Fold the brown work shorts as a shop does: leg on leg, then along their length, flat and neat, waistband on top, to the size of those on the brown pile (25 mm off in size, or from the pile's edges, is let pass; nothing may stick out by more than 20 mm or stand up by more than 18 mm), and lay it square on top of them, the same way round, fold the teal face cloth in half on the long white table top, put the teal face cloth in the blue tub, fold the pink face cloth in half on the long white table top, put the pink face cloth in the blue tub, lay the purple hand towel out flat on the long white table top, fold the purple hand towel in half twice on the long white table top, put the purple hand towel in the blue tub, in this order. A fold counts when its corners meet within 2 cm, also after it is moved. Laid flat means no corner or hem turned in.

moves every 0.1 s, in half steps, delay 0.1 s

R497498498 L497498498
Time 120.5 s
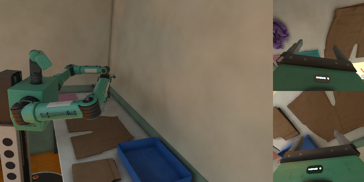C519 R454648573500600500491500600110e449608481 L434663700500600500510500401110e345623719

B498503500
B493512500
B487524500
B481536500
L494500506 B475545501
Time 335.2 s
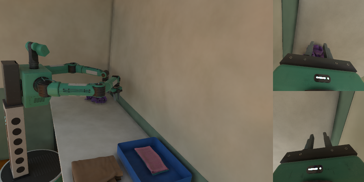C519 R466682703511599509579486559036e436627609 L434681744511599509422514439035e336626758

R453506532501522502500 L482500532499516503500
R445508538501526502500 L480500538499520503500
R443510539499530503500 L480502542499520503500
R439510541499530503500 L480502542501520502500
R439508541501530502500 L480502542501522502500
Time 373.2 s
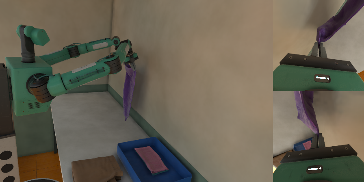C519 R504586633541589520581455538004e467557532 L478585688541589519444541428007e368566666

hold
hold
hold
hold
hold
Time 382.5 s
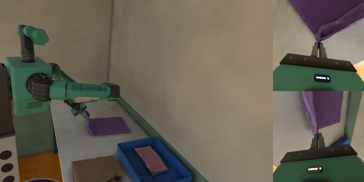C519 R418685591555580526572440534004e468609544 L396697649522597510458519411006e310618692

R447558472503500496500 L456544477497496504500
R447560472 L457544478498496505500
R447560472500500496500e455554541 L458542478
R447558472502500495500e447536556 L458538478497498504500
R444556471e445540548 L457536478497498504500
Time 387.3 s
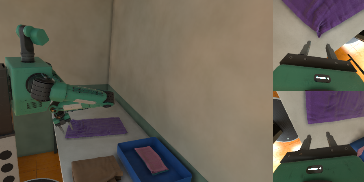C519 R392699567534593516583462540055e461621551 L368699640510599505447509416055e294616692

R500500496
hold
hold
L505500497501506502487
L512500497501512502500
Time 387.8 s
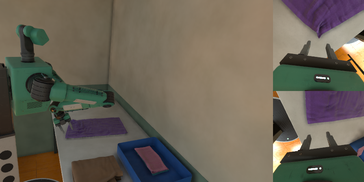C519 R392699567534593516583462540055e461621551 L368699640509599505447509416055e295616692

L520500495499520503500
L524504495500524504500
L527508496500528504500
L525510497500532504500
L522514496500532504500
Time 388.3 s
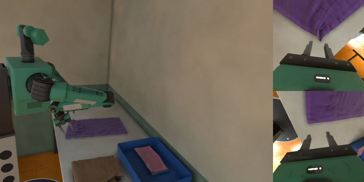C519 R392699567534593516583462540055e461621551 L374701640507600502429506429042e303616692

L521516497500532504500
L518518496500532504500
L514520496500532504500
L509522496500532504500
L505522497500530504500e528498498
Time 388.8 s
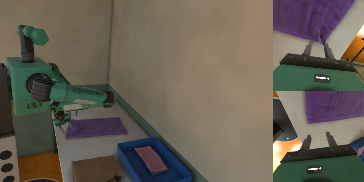C519 R392699567534593516583462540055e461621551 L379706640502600501411502454042e311618692

L502524499500520504500
L499528498499508503500
L498532496500502500500
L499534498
L499528498
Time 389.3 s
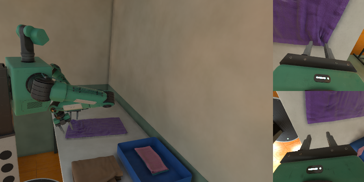C519 R392699567534593516583462540055e461621551 L380714640500600500406500466042e314621691

L498520496500500500500
hold
hold
hold
hold
hold
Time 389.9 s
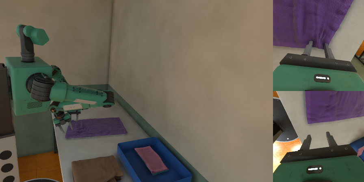C519 R392699567534593516583462540055e461621551 L380718640500600500406500466042e315622690

L501500497
L501502497
L499504498
L499504498
L499504498
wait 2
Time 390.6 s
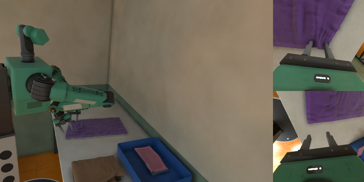C519 R392699567534593516583462540055e461621551 L380719640500600500406500466042e315623690

L498502496500500500505
L494502496
L489502496500500500506
L487502495
L487502495501500502504
L487500495
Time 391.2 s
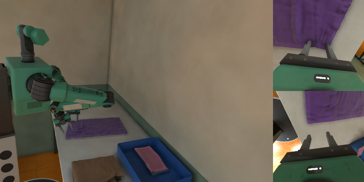C519 R392699567534593516583462540055e461621551 L378719639500600500406500466056e314623690

L488502497500500500506
L488504497
L487502495500500500505
L487502495
L488502497
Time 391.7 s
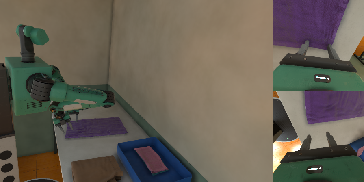C519 R392699567534593516583462540055e461621551 L375719639500600500406501466067e311623690

L490502498
L494504496
hold
hold
hold
L499492498
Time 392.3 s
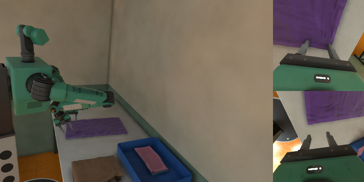C519 R392699567534593516583462540055e461621551 L374719639500600501406501466066e311623690

L496484497
L499474498499498503500
L499462498
L502456499
L504454500
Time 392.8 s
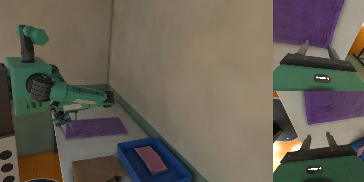C519 R392699567534593516583462540055e461621551 L374713639499600500406499465067e309619691

L510456502
L511460504
L510468502
L507478501
L504488500
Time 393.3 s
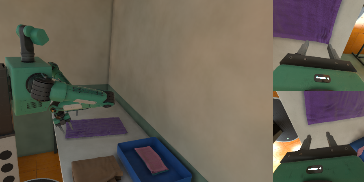C519 R392699567534593516583462540055e461621551 L377703640499600500406499465067e309615693

hold
hold
hold
R512500506500500504492 L509498500500500500479
R527500514499502507500 L522496505
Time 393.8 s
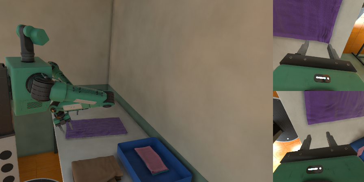C519 R393699567533593516584463540047e462620549 L377702640499600500406499465064e310614693

R544500523497502508500 L539496508
R555500532496502511500 L550496512e540496496
R564498538495504513500 L558494515e545492497
R569498543493504514500 L560494516
R570500545493502514500 L562494515
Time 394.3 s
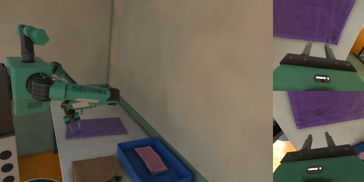C519 R408699577524597510588474539047e472608536 L391701644499600499406499465046e319614692

R571500542496502515500e523460451 L563494517501500497500
R571498542496504515500 L563494517
R569498543495504513500 L561494518
R569500543493504514500 L561494518
R569498543493504514500 L560494516
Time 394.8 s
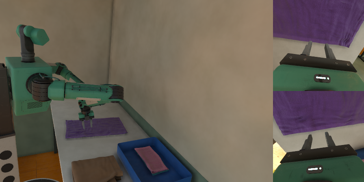C519 R428699589510599504592489537047e476601526 L408700650500600500406499465046e331614689

R565498540495502513500 L558494515e544498486
R559498536497502512500 L552494513e546494485
R547498529498502510500 L541494512e536498487
R531498519498502505500 L528496507
R513498509 L512496503
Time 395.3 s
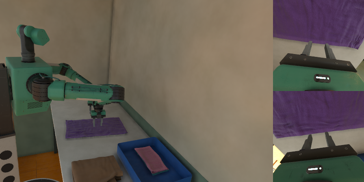C519 R443699598499600500593500536047e477600523 L421699653500600500406499465046e340613686

L502498499
hold
hold
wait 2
L498498501
R498498501 L496498502
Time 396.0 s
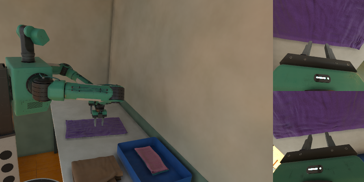C519 R443699598500600500594500535047e477601523 L422699654500600500406500465046e341613686

hold
hold
hold
R498506496 L499508498
R498518496 L499518498
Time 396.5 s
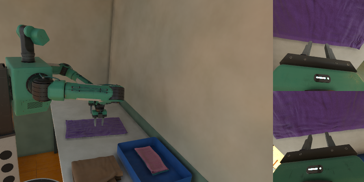C519 R443699599500600500594500535047e477601524 L422699654500600500406500465046e340614686

R499530498 L497528499
R499538498e494522512 L497538499502498499500
R499544498e493522514 L499544498
R501546497 L500546500
R500546496 L498546501
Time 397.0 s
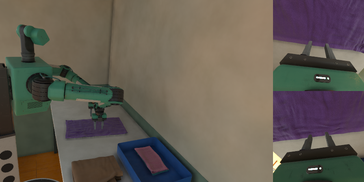C519 R443709598500600500594500535047e476607526 L422709654500600500407500464046e342620684

R498542496500500500500 L497542499
R499532498 L497532499
R499522498 L500522500
R499510498 L499510498
hold
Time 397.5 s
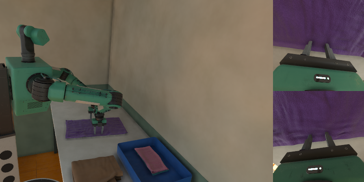C519 R443719598500600500594500535047e474612527 L422719655500600500406500465046e343624682

hold
hold
R499500498 L499500498
R499502498 L499502498
R499504498
L499502498
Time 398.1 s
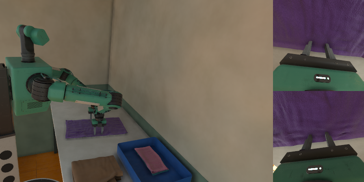C519 R443719598500600500594500535047e474612527 L421719655500600501406500465046e343624682

R499504498 L499504498
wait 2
L499504498
R499504498500500500490 L499504498500500500490
R499504498500500500490 L499504498500500500490
R499502498500500500490
hold
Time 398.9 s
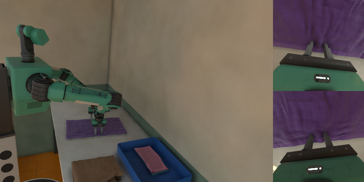C519 R443719598500600500594500535037e474612527 L422719655500600501407500465036e343624682

R499504498498500501493 L496504497498500501492
hold
R496504497500500500500 L497504499500500500500
hold
R499504498500500500490 L497504499500500500491
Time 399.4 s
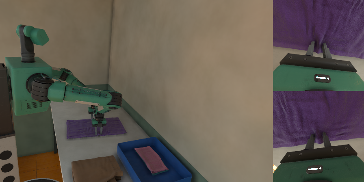C519 R443719598500600500594500535030e474612528 L422719655500600500407500464029e343625682

R499504498500500500490
hold
hold
R499504498500500500493 L497506499500500500492
hold
L497504499
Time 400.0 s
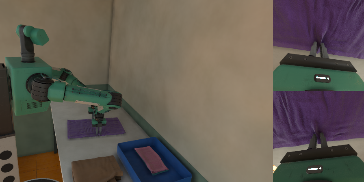C519 R443719598500600500594500535015e474612528 L422719655501600500407501464014e342625682

hold
R499502498500500500493 L497504499500500500493
R499504498500500500493 L497504499500500500493
R499504498500500500494
R498504496500500500494
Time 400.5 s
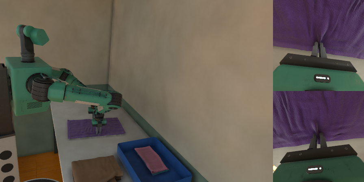C519 R443719598500600500593500535010e474612527 L422719655501600500407501464006e342625682

R499504498500500500495
R499504498498500501495 L497506499500500500490
R499504498498500501495
L497504499
hold
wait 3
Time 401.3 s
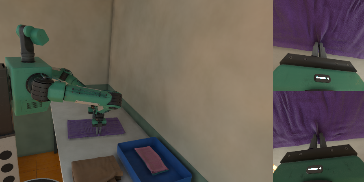C519 R443719598500600500593501536010e474613528 L422719654501600500407501464004e342625682

R498492496 L497494499
R498480496 L497480499
R499464498 L499462498
R499448498 L499448498501500502500
R496438497502500499500 L497440499
